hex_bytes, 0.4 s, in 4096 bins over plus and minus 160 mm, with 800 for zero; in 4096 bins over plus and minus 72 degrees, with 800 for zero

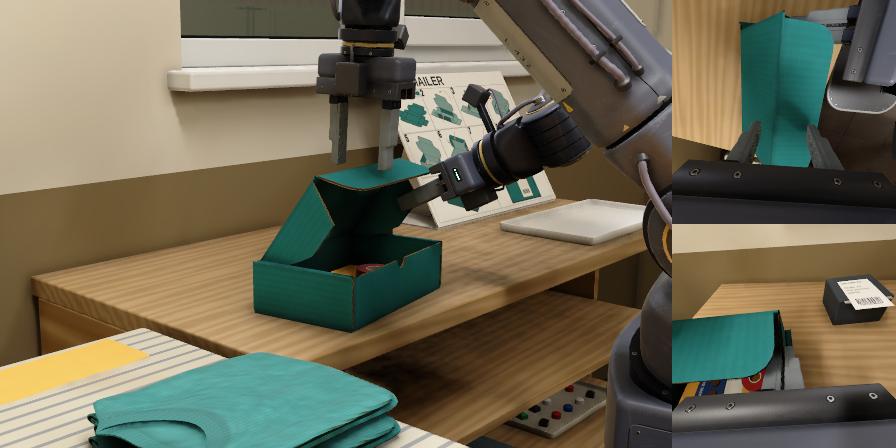R 100 209 1165, -74 47 48, 54 1 84, 2. L 32 137 1065, -4 100 2, 85 4 -53, 55. Base. Camera 326, 0 20 98, 100 -1 0

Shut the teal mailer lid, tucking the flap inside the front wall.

8008008007FC7FC7FBDB58048398B7800800800805800800800
